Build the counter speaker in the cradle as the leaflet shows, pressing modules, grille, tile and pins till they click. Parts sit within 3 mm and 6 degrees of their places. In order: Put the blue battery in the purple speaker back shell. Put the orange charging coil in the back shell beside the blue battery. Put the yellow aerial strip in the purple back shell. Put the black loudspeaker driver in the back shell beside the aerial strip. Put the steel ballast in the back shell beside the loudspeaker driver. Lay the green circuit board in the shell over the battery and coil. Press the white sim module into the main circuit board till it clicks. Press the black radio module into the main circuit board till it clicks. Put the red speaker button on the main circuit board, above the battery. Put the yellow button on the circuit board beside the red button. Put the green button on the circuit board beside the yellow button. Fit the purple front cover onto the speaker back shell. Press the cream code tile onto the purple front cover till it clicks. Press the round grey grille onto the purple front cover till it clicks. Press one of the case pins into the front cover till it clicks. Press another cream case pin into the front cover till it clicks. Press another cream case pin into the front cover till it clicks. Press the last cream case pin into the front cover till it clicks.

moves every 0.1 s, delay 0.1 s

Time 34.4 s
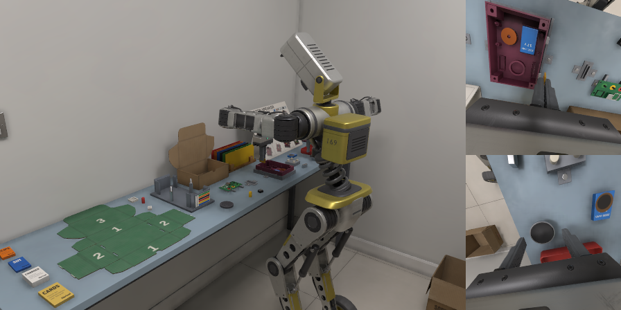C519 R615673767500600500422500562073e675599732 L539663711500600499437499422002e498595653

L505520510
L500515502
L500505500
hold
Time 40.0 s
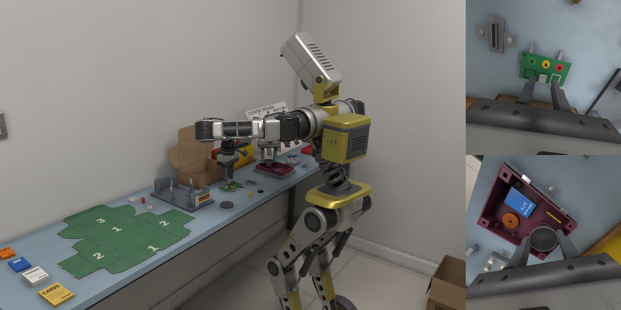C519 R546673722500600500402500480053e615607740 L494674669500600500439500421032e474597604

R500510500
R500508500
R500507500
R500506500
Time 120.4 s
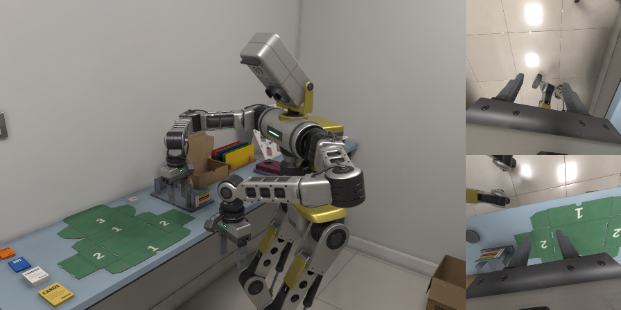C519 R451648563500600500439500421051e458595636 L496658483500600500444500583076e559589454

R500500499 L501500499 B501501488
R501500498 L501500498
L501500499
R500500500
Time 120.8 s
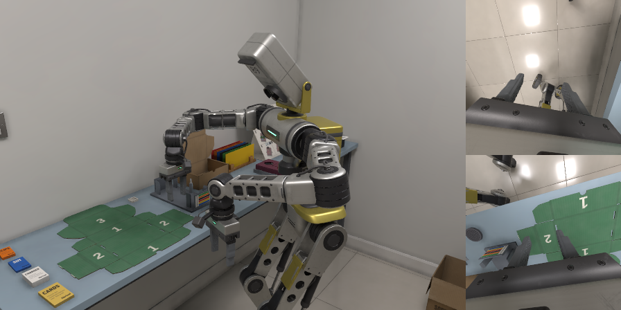C519 R450648565500600500436500423051e459595637 L493658485500600500447500585076e557589454

hold
hold
R492501510501500501500
R482503521
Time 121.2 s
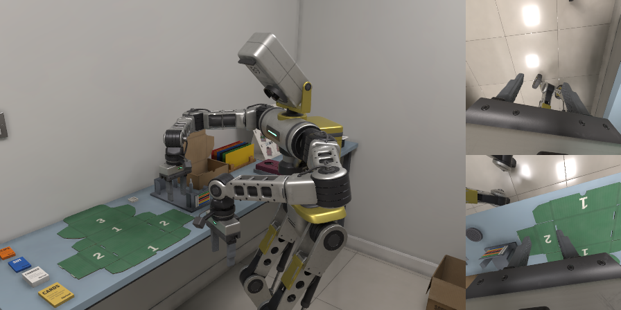C519 R448648567500600500436500423051e459595638 L493658485500600500447500585076e557589454

R474505531501501502500
R469506537502501502500
R467506540503501503500
R466506540503501503500
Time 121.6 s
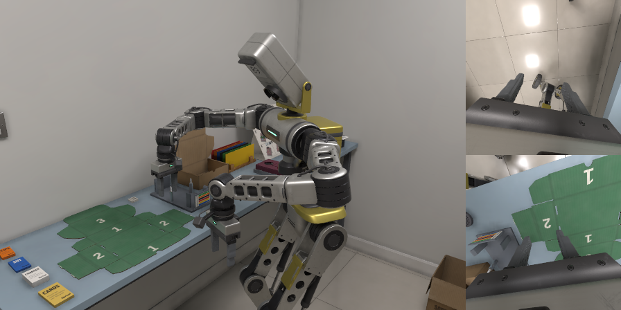C519 R434651584496600504435500424051e460595649 L493658485500600500447500585076e557589454

R467506540502501503500
R467506540502501503500
R467506540502501503500
R466505539503501502500
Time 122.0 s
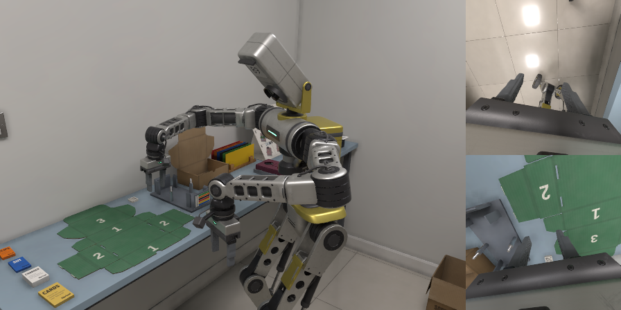C519 R419654602492599507434500425051e463595658 L493658485500600500447500585076e557589454

R466505539503501503500
R467506539502501503500
R467506540502501503500
R467506540503501503500
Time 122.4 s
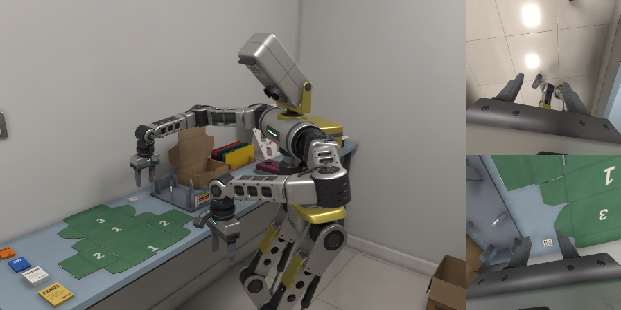C519 R406656617489599510433500426051e464596661 L493658485500600500447500585076e557589454

R468510539503501503500
R470515535502500503500
R477528527502500502500
R485539517
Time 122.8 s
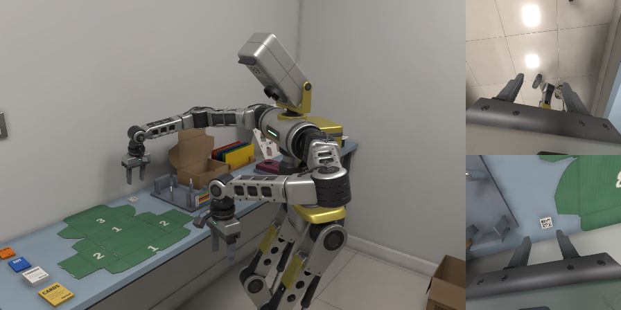C519 R393663632486598513432500426051e464599659 L493658485500600500447500585076e557589454

R493538507
R498529501500500501500
R500515500
R500505500
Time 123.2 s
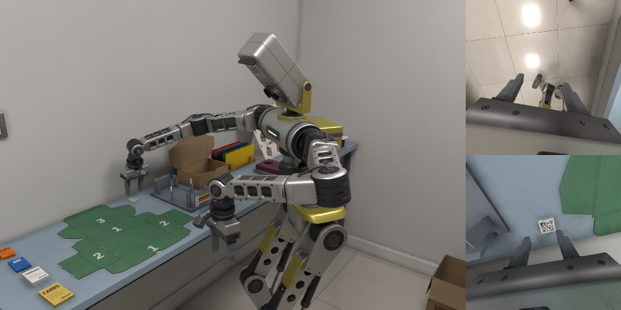C519 R392676634485598513432500426051e463605656 L493658485500600500447500585076e557589454

hold
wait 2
R499501496
R499502493
R499504492500499500500
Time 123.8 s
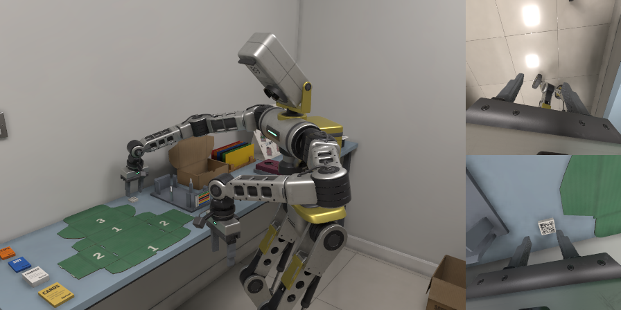C519 R391676633485598513432500426051e463605655 L493658485500600500447500585076e557589454

R498506494
R499509496
R500510498
R500509500
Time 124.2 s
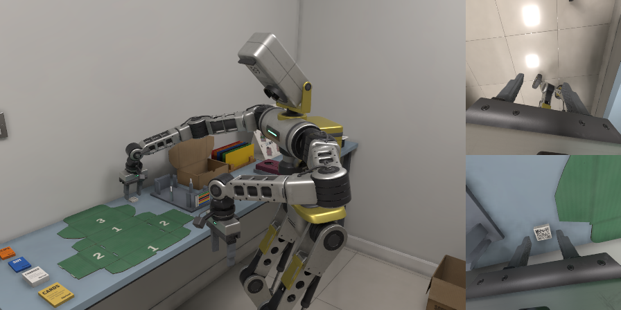C519 R391679630485598513433500426051e463607652 L493658485500600500447500585076e557589454

R500506500
hold
hold
R500500500500500500460
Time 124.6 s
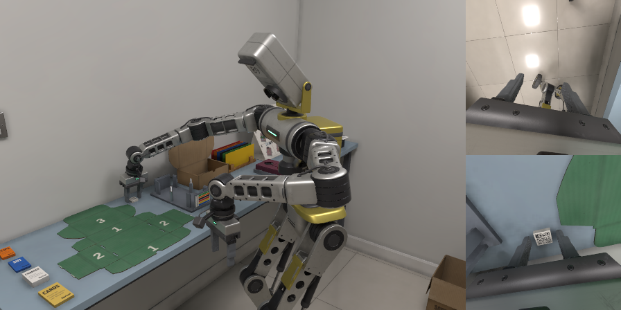C519 R391681630485598513433500426051e463608651 L493658485500600500447500585076e557589454

R500500500500500500460
R500500500500500500460
hold
hold
hold
R500500500500500500490
R500500500500500500490
R500500500500500500490
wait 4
R500486500
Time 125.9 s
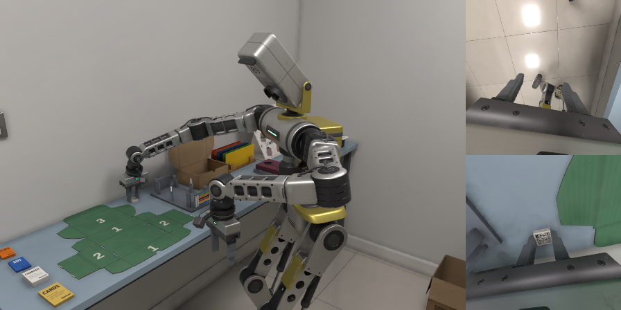C519 R391681630485598513433500426031e463608651 L493658485500600500447500585076e557589454

R501471499500499500500
R505459497500497500500
R511456493500494499500
R522464487500488499500
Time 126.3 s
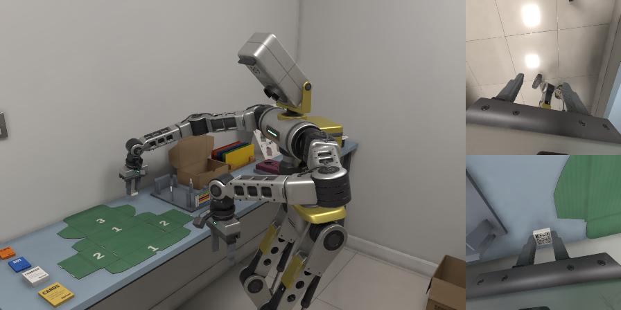C519 R393668629484598513435500424031e463600658 L493658485500600500447500585076e557589454

R533476481500481500500
R540484477500474500500
R544486473500469499500
R545485472500466499500e509489518
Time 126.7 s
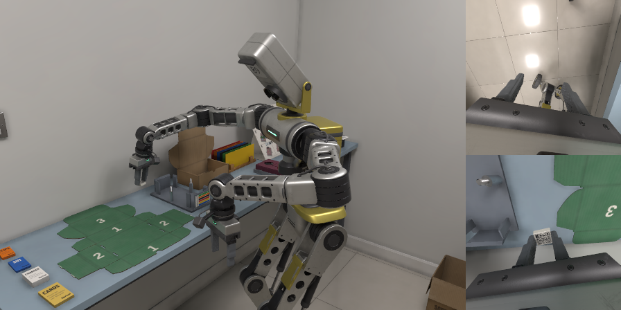C519 R407658621481598508463500407031e468596670 L493658485500600500447500585076e557589454

R545485472500466499500e509490516
R545486473500468499500
R544487473500471499500
R536489478500477499500
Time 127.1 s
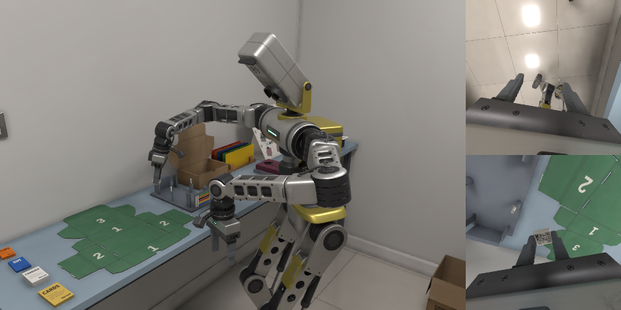C519 R427651609479598498511500401031e471593675 L493658485500600500447500585076e557589454

R527491483500485499500
R514496491500493499500
R505499497
hold
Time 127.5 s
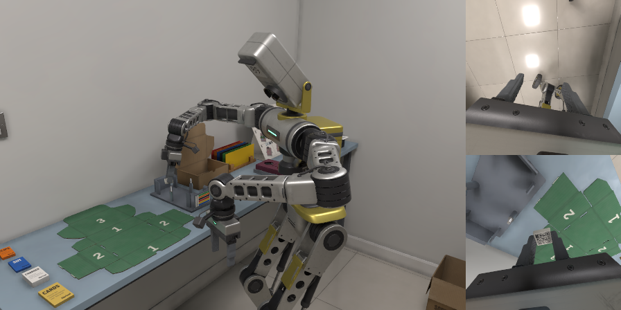C519 R436648603481598495529500404031e471592674 L493658485500600500447500585076e557589454

hold
hold
B494500498
B484500495
B473500491
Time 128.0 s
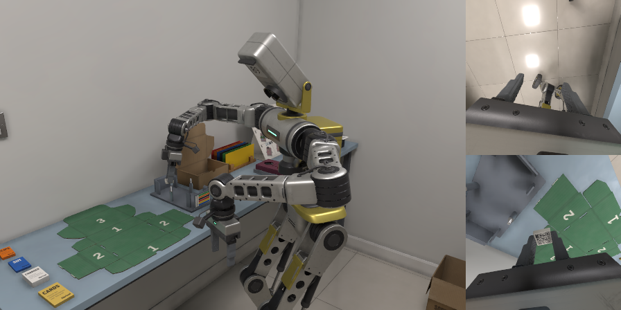C519 R438648604481598495529500404031e474592676 L494658486500600500447500585076e559589455

B463500487
R500500500 B453501484
B446501482
B440501479
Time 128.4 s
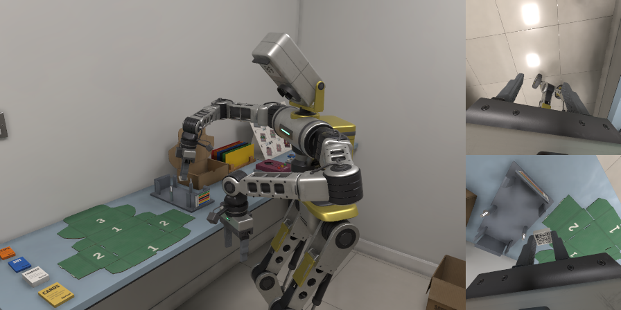C519 R455648614481598495525500403031e497592685 L507658493500600500451500587076e571589460

B436501478
R501500501 B434502477
L500500500 B434502477
B435501478
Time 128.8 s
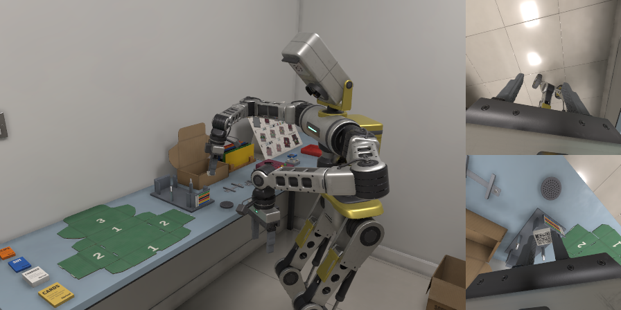C519 R485648629481598497518500402031e532592697 L528658505500600500457500590076e590589467

R499500500 B439501479
B445501481
R499500499500499500500 B452501483
B461501486
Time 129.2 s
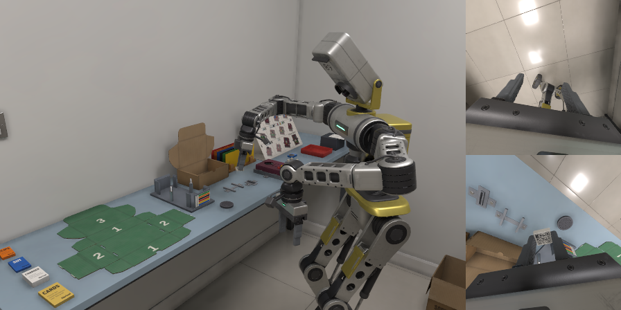C519 R515648641480598498512500401031e562592705 L550658515500600500463500593076e607589473

L500500500 B471500490
B481500494
B492500497
B500500494
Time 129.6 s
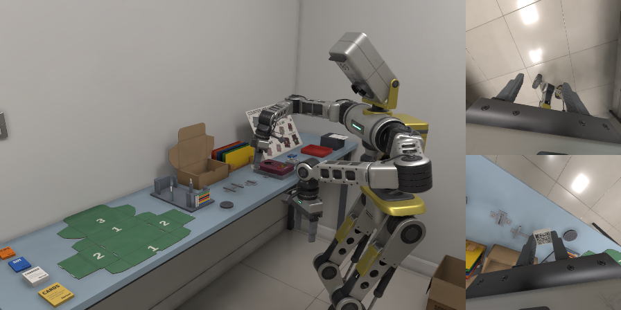C519 R525648645480598498510500401031e574592708 L558658517500600500465500594076e613589474

B506500485
B509500474
R500500501 L499500501 B512499463
B515499452
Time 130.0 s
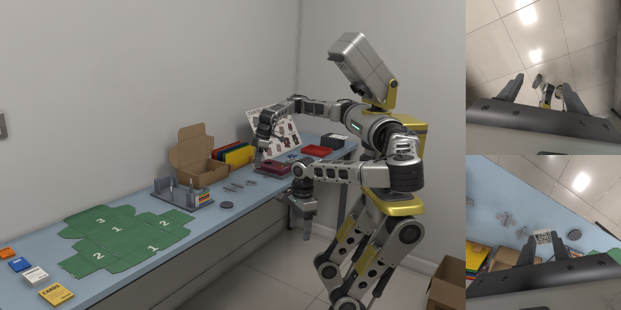C519 R525648651480598499504500400031e578592712 L550658522500600500470500595076e600589476

B518499443
B520499436
R501500500500501500500 B522499430
R501500501 B523498426
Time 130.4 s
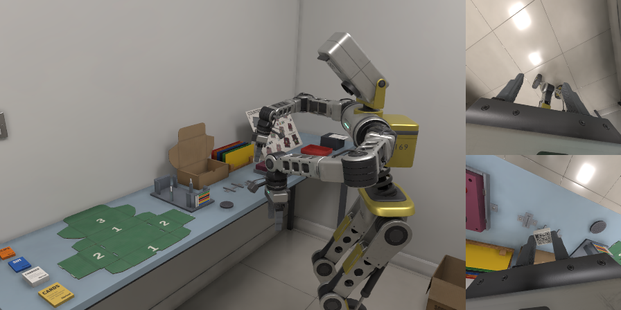C519 R528648672480598503486500401031e591592723 L529658540500600500488500599076e569589487

L500500501 B524498423
B525498422
B525498423
B524498426
